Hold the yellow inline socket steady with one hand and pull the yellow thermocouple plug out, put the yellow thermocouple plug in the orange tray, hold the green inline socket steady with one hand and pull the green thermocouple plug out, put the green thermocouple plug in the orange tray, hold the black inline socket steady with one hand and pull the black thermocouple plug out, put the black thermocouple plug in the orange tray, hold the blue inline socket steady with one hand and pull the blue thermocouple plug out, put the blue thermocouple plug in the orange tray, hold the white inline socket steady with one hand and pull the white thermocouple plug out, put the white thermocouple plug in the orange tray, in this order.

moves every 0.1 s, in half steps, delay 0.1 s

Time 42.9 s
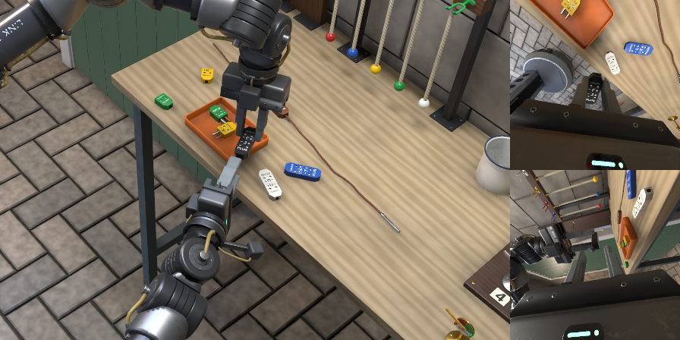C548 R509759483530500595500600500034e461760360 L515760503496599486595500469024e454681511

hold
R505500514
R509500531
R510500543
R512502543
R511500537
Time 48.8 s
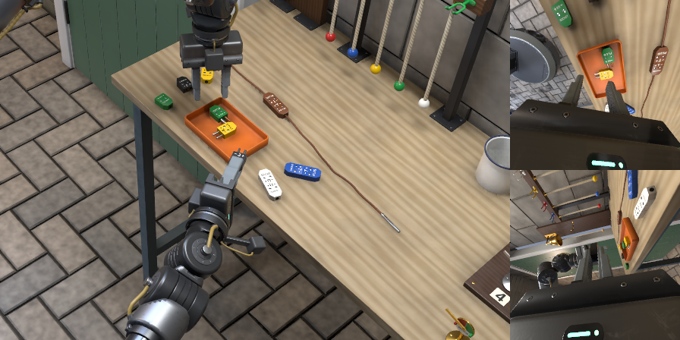C548 R510759486530500595500600500012e460759363 L498767533502599486599500516042e433684536

L553476398500542500500
L550476400500542500500
L550478402498540500500
L546480409500536500500
L536484427500530500500e541502447
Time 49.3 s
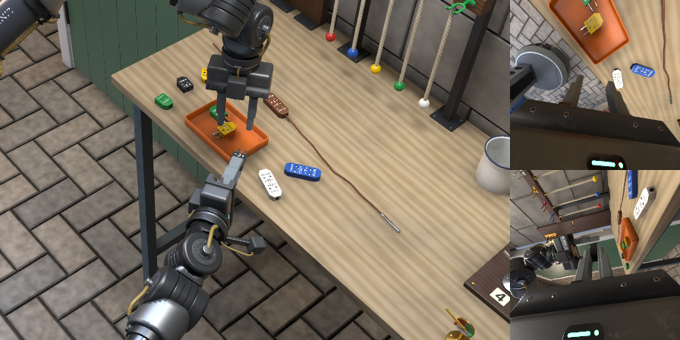C548 R510759486530500595500600500012e460759363 L510762509497599486598500482042e447678519

L526486450500522498500e532520473
L512494473e521524494
L505498490498504500500
hold
hold
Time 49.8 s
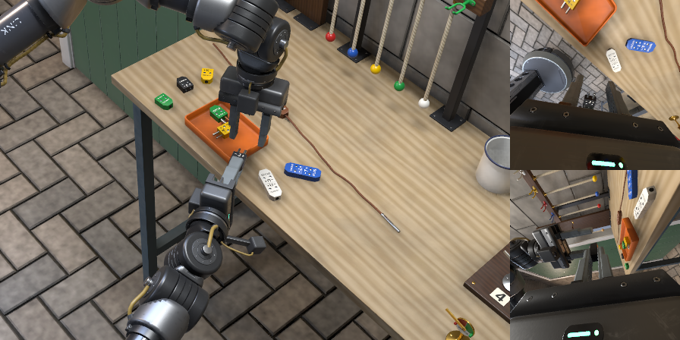C548 R510759486530500595500600500012e460759363 L515760500496599487595500470042e453680511

hold
hold
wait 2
L495498484
L489498467
L484498454
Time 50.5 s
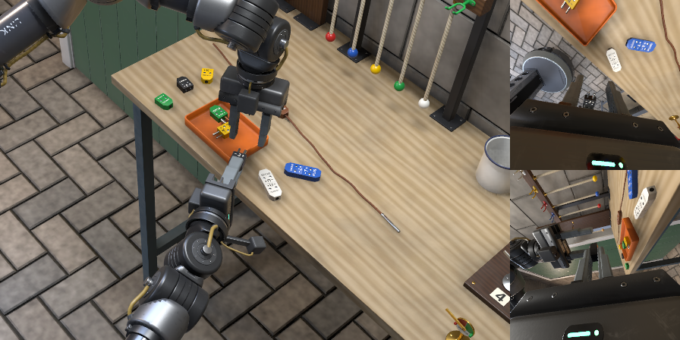C548 R510759486530500595500600500012e460759363 L514760500496599486595500470042e453680511

L484498454
L487498459
L491500467
L494500481
hold
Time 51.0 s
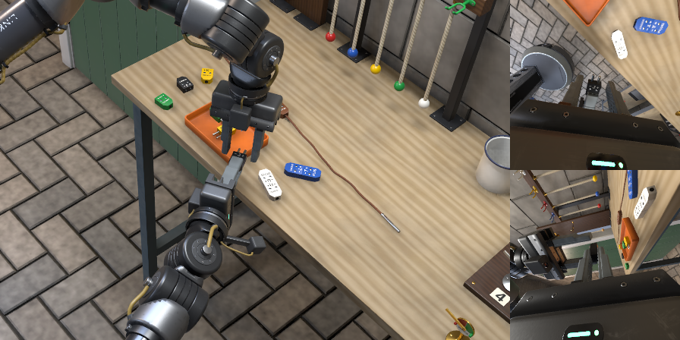C548 R510759486530500595500600500012e460759363 L511759490496599487595500470042e452679512

hold
L500500500500500500460
L500500500500500500460
L500500500500500500460
hold
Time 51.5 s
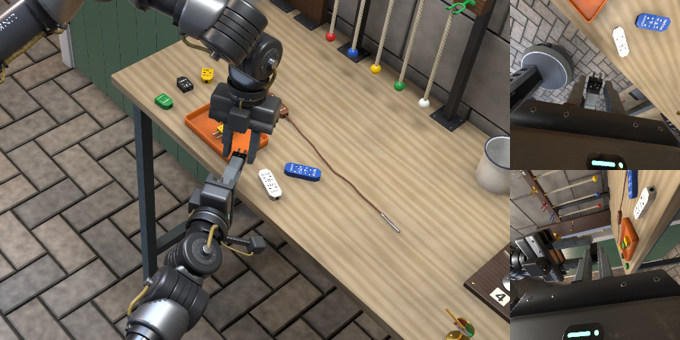C548 R510759486530500595500600500012e460759363 L511759489496599487595500470024e452679512

R500500500500500500514
R500500500500500500511
hold
hold
R498500496 L500500504
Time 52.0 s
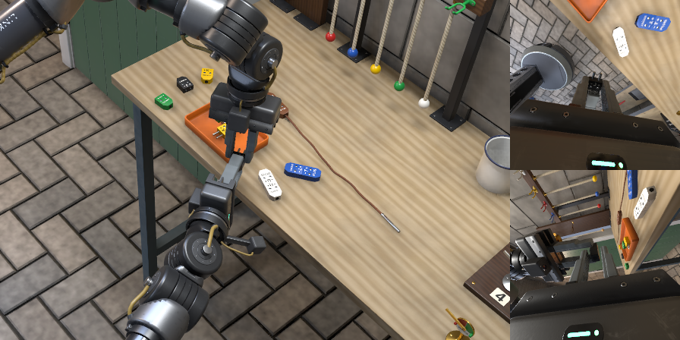C548 R510759486530500595500600500023e460759363 L511759489496599487595500470024e452679512

R495500486 L504502526500496500500
R492500473500500500511 L506504551500490500500
R491500469 L497510564500478500500
R490500473 L485516565502468500500
R493500483 L475520562502460500500
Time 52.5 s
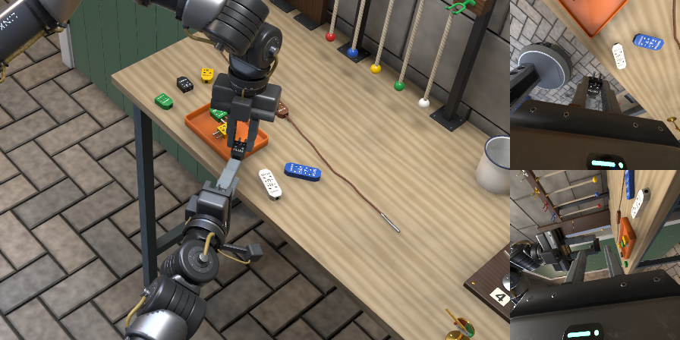C548 R509759482530500595500600500034e461761359 L511761498497599486598500479024e451680515

L473520560500458500500
L471520558500456500500
L473520560500456500500
L473520560500456500500
L473520560500458500500e460514543
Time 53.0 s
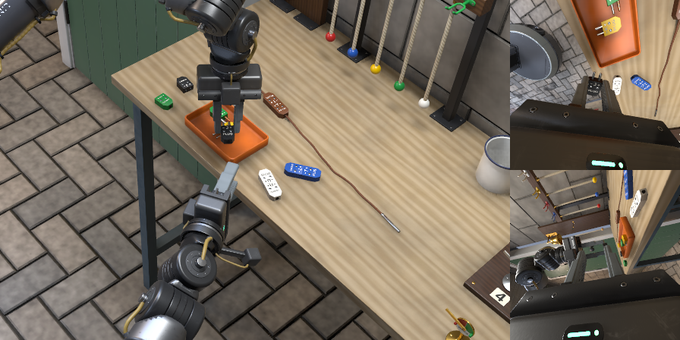C548 R508759480530500595500600500034e461762356 L504766514502599486598500518024e441686530

L473520558500458500500e461506537
L473520560500458500500e461506535
L473520558500456500500
L473522560502458500500
L473528556502458500500
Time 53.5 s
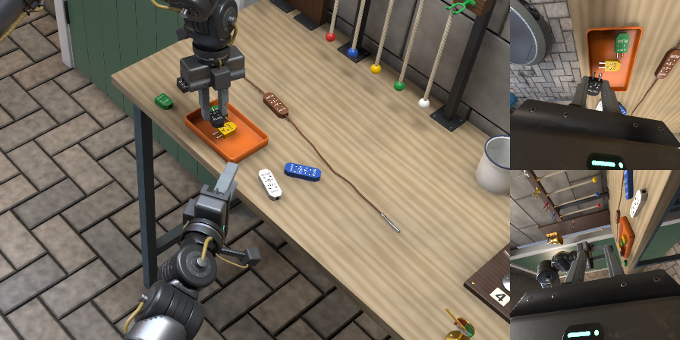C548 R508759480530500595500600500034e461762356 L498771528507599488586500551024e432689539

L476536552500462500500
L483550537500474500500
L490558521500486500500
L495558508
L500548502500498500514
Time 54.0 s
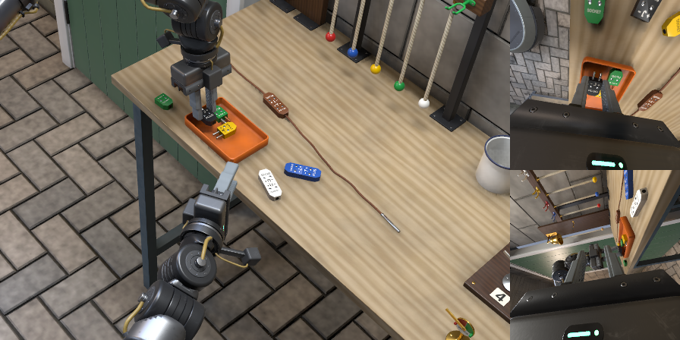C548 R508759480530500595500600500034e461762356 L494783536509599490575500566024e428696545

L500528500500500500505
hold
hold
L500498498
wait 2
R502498502 L500474500
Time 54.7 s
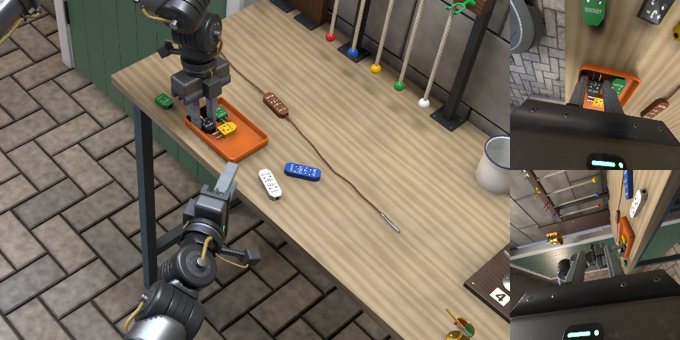C548 R508759480530500595500600500034e461762356 L494787536509599490575500566029e429697545

R501498506 L502448498500498498500
R501498508 L517430487500492498500
R501500508 L536436475498484498513
R503500508 L566458459496476496500
R503502506 L585484447497468494500
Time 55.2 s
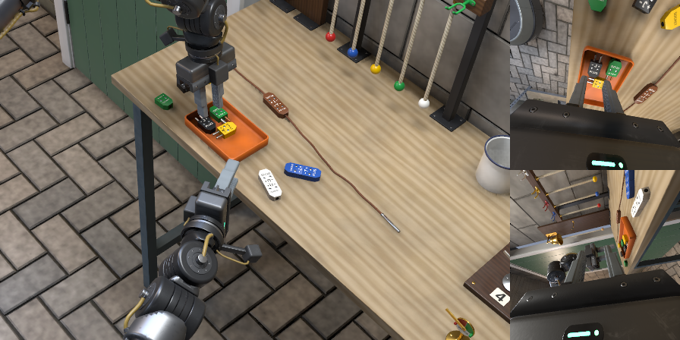C548 R508759482530500595500600500034e461761358 L499775534511599490570500571029e429692543

R503500506 L597500440497462492500
R501500506 L599504438497460492500
L599504438495460492500
L597504438495460492500
L595504440495462492500
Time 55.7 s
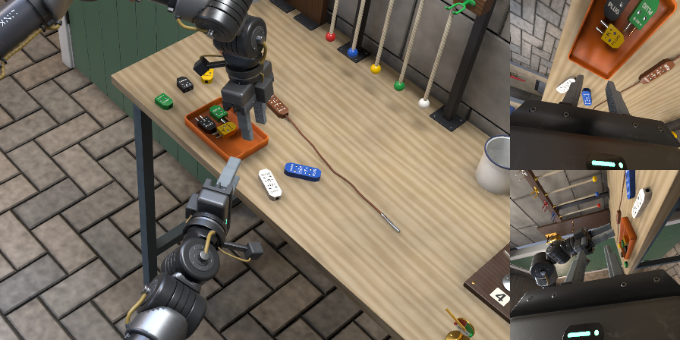C548 R509759483530500595500600500034e461761360 L521774520520598491545499589042e444692531

L589504445497464492500
L570502458497472492500
L549502470499480494500
L525500484
L511500493500496498500
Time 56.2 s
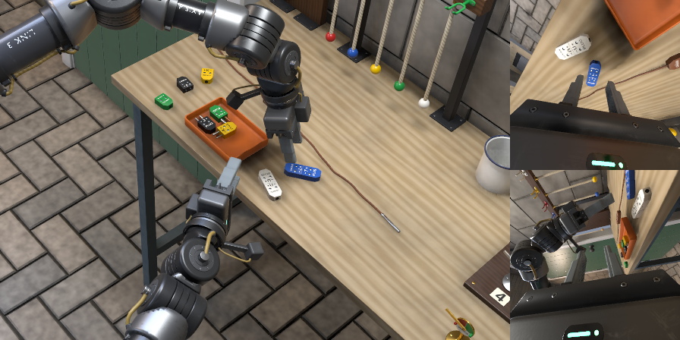C548 R509759483530500595500600500034e461761360 L538775509526596494523500597042e457696517

hold
R500500500
hold
hold
L500518500
L500538498e504512500
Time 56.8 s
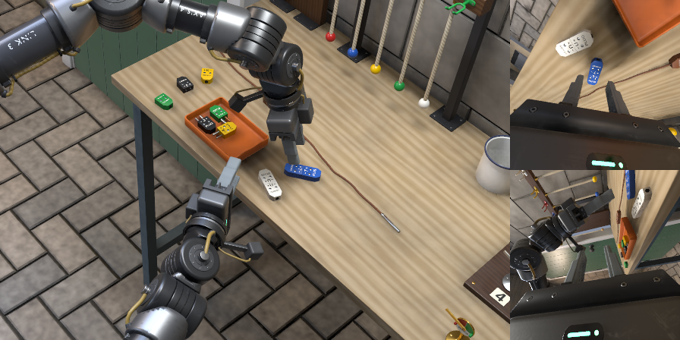C548 R509759483530500595500600500034e460761360 L539775508527596494522500598042e458696516

L498552498e506510497
L500548498e504504494
L500538500e505502492
L500528500e505500492
L498516500
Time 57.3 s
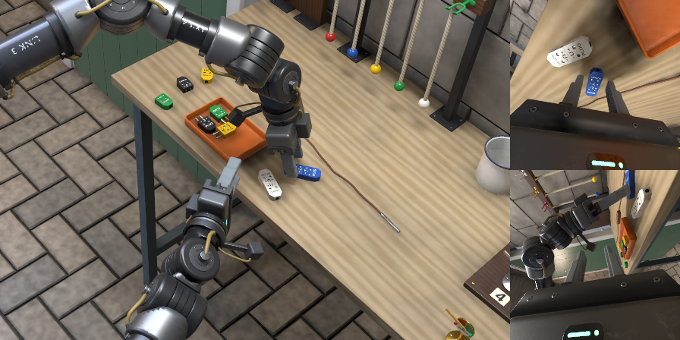C548 R509759483530500595500600500034e460761360 L539785508527596494522500598042e459698515

hold
L500502500
L500500500500500500460
L500500498500500500460
L500500500500500500460
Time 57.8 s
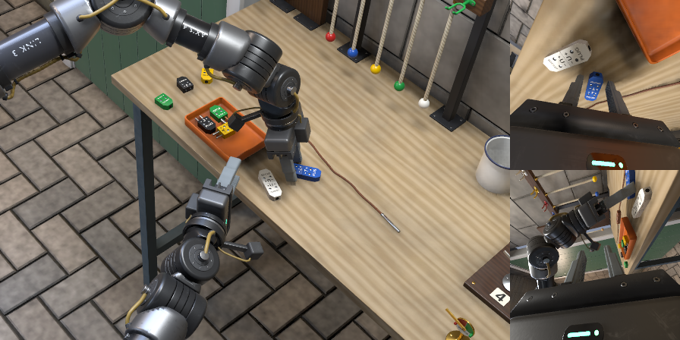C548 R509759483530500595500600500034e460761360 L539787508527596494522500598042e460698515

L500498500500500500464
hold
hold
L500496500
L498472500
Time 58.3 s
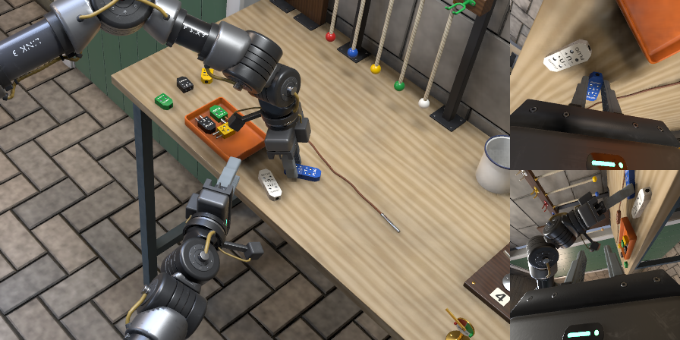C548 R509759483530500595500600500034e460761360 L539787508527596494522500598024e460698515

L498448500500504500500
L492436497500514500500
L486442495500526500500
L483458493500534500500
L482474495500538500500
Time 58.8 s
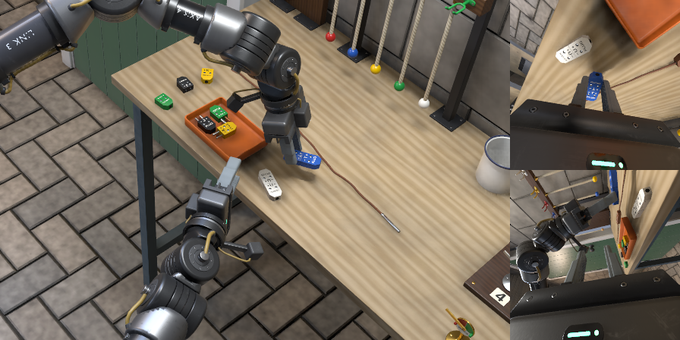C548 R509759483530500595500600500034e460761360 L537775508526596490535500594024e456690515

L480484494500540500500
L481484492500542500500
L481484492500542500500
L481482492500542502500
L478484494500542502500
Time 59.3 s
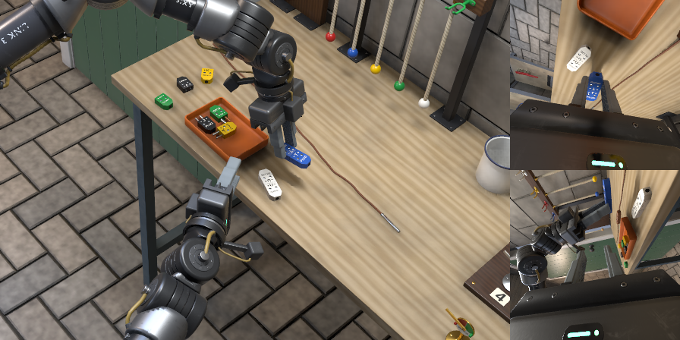C548 R509759483530500595500600500034e460761360 L532772506521596482565500576024e454687517

L480484494500540500500
L478486494500540500500
L478486494500540500500
L478484494500542500500
L480484494500542500500
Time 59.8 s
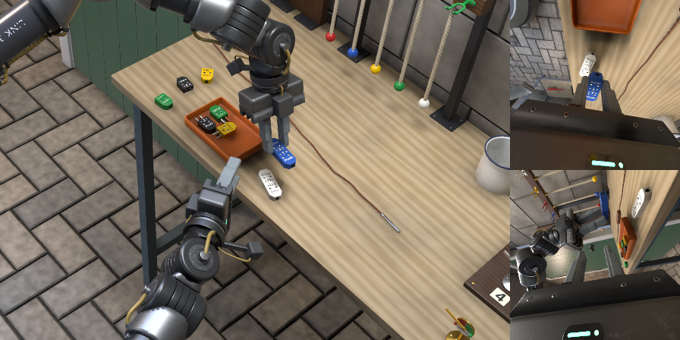C548 R509759483530500595500600500034e460761360 L527768505514596477586500551024e452683516

L478484494500542500500
L478484496500540500500
L478484494500540500500
L478484494500540502500
L478484494500540502500e503496490
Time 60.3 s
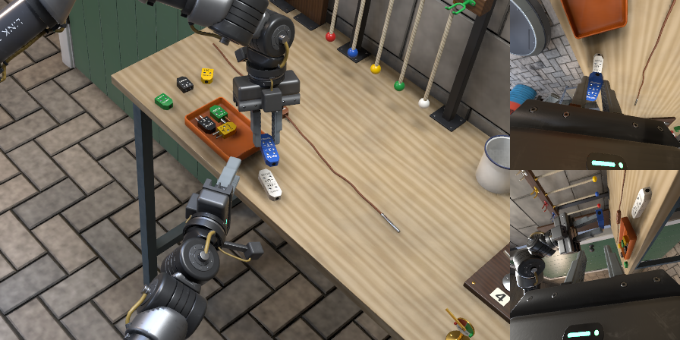C548 R509759483530500595500600500034e460761360 L522765504505596473598500519024e451679513

L480484496500542500500e504504496
L478486496500542500500e506510499
L480486498500540500500e512512495
L480486496500540500500e519520492
L482486497500538500500e525530490
